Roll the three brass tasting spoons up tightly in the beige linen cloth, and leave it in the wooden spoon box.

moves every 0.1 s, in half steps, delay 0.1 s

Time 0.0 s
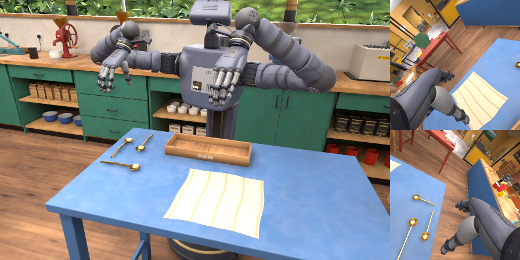C524 R427568505500600500450500414096t515488623i521606624m504606625r487607622l472604602e388551580 L521554437500600500550500586096t515512623i521394624m504394625r487393622l472396602e602548466

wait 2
Li501500500r500511501l500502501
Li502500500m501500500r500542494l502524507
Lm502500500r502564467l506554496
Li502500500r503553448l507562468
Lr502526452l504540454
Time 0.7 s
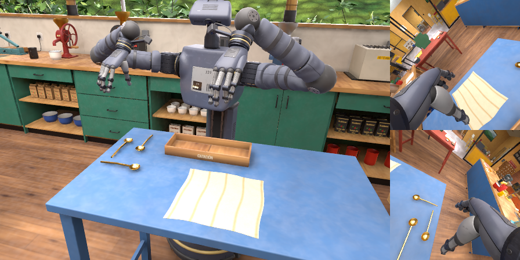C524 R427568505500600500450500414096t515488623i521606624m504606625r487607622l472604602e388551580 L521554437500600500550500586096t515512623i523395624m505394625r488434615l474420609e602548466

Ll502514464
Lr500500492
Ll501500497
Lr500499499l501500498
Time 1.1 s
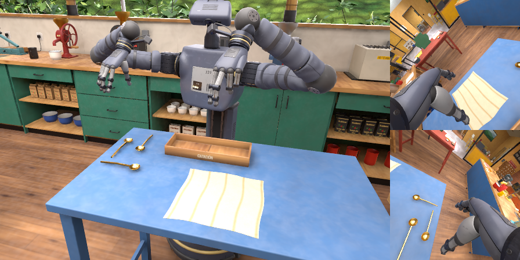C524 R427568505500600500450500414096t515488623i521606624m504606625r487607622l472604602e388551580 L521554437500600500550500586096t515512623i524395624m506394625r490460567l479462563e602548466

Ri501500500r500489501l500498501 Ll501500498
Ri502500500m501500500r500458494l502476507
Rm502500500r502436467l506446496 Ll500500498
Rm502500500r503447447l507438468
Ri501500500r502475452l504460454
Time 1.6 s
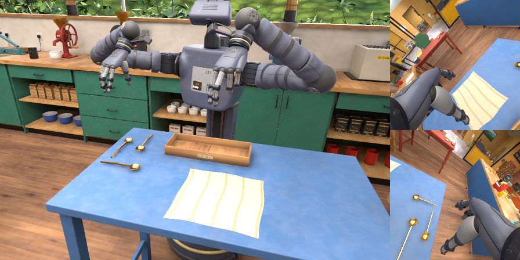C524 R427568505500600500450500414096t515488623i523605624m505606625r488565615l474580609e388551580 L521554437500600500550500586096t515512623i524395624m506394625r490460566l479462562e602548466

Rl502486464 Ll500499499
Rr500500493
Rr500500498l501500497 Lt500499500i500501500m500501500
Rl501500498 L491504506500502500500t500491501i500512501m500509500
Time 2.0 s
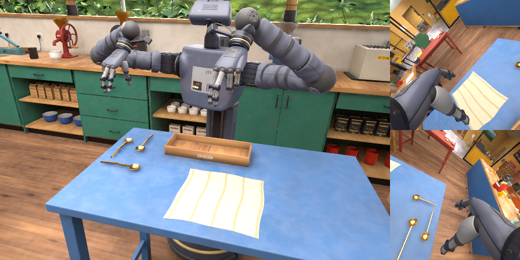C524 R427568505500600500450500414096t515488623i524605624m506606625r490540568l478538564e388551580 L521554437500600500550500586096t515512623i524395624m506394625r490460566l478461560e602548466

Rr500500499l501500498 L479514515500508500500t500489501i500515501m500512500
L457526528500514500500t500485501i500514500m500512500
Rl500500498 L435540542500522500500t500488500i500511500m500512500
L422548551500526500500t500488500i500512500m500512500
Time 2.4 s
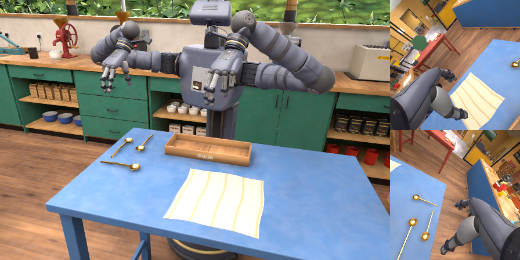C524 R427568505500600500450500414096t515488623i524605624m506606625r490540567l479538562e388551580 L516557440500600500555500584079t515501624i524409625m506405625r490460566l478461560e600548465

L420550555500528500500t500486500i500513500m500512500
Rl500501499 L420550555500528500500t500487500i500512500m500512500e452508483
L420550555500526500500t500489500i500505500m500512500
L419550556502526501500t500492500i500505500m500505500
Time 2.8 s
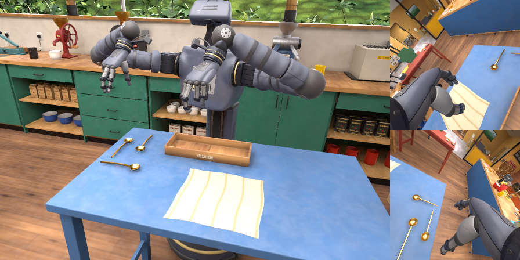C524 R427568505500600500450500414096t515488623i524605624m506606625r490540566l479538560e388552580 L499568451501600500570500571049t515485624i524424625m506419625r490460566l478461560e590551461

L417550555501528503500t500498500m500505500
L418550553499528502500t500498500
L420550555500528500500t500498500i500502500m500504500r500500499l501500499
L420550555500526500500t500501500i499500500m501500500
